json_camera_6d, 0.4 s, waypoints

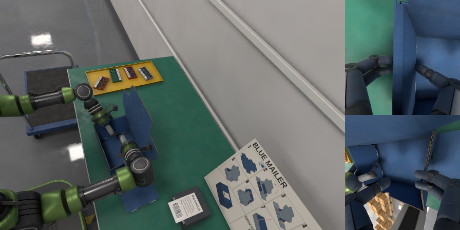R -200 161 915, -35 19 92, 33 94 -6, 46, tips 0 -32 130, 12 31 131, -12 32 130. L -280 72 1056, 31 55 78, 42 65 -63, 41, tips 0 32 130, 12 -27 130, -12 -26 130. Base. Camera 913, 16 -62 -76
{"right": {"position": [-0.200, 0.161, 0.915], "rotation": [0.874, -0.283, 0.396, 0.334, 0.940, -0.064], "gripper": 0.046, "thumb": [0.000, -0.032, 0.130], "index": [0.012, 0.031, 0.131], "middle": [-0.012, 0.032, 0.130]}, "left": {"position": [-0.280, 0.072, 1.056], "rotation": [0.851, -0.525, 0.030, 0.424, 0.652, -0.628], "gripper": 0.041, "thumb": [0.000, 0.032, 0.130], "index": [0.012, -0.027, 0.130], "middle": [-0.012, -0.026, 0.130]}, "base": [0.000, 0.000, 0.000]}

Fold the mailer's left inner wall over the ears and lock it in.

{"right": {"position": [-0.203, 0.167, 0.922], "rotation": [0.871, -0.276, 0.407, 0.322, 0.945, -0.049], "gripper": 0.054, "thumb": [0.000, -0.032, 0.130], "index": [0.012, 0.039, 0.133], "middle": [-0.012, 0.040, 0.133]}, "left": {"position": [-0.283, 0.070, 1.067], "rotation": [0.865, -0.490, 0.111, 0.480, 0.742, -0.467], "gripper": 0.007, "thumb": [0.000, 0.012, 0.121], "index": [0.012, -0.013, 0.125], "middle": [-0.012, -0.012, 0.125]}, "base": [0.000, 0.000, 0.000]}
